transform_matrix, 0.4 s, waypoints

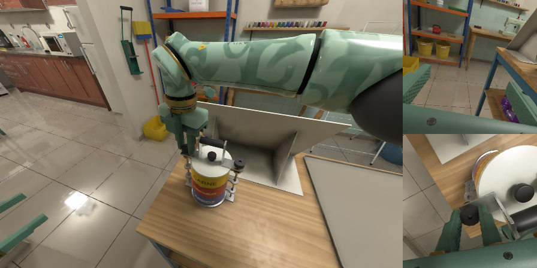R 458 148 186, 0 0 -100, -27 -96 0, 25. L 222 503 76, 99 -15 -7, -15 -99 -2, 110. Base. Head 18 38. Camera 212 26 445, 75 24 -62, 30 -95 0
right matrix: 0.964 -0.266 -0.001 0.458 -0.266 -0.964 -0.004 0.148 0.001 0.004 -1.000 0.186; gripper: 0.025
left matrix: 0.069 -0.151 0.986 0.222 -0.029 -0.988 -0.150 0.503 0.997 -0.019 -0.072 0.076; gripper: 0.110
base: 0.000 0.000 0.000
head: 0.306 0.668

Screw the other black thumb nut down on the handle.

right matrix: 0.934 -0.357 -0.001 0.457 -0.357 -0.934 -0.004 0.148 0.000 0.004 -1.000 0.186; gripper: 0.000
left matrix: 0.068 -0.151 0.986 0.222 -0.030 -0.988 -0.150 0.503 0.997 -0.019 -0.072 0.076
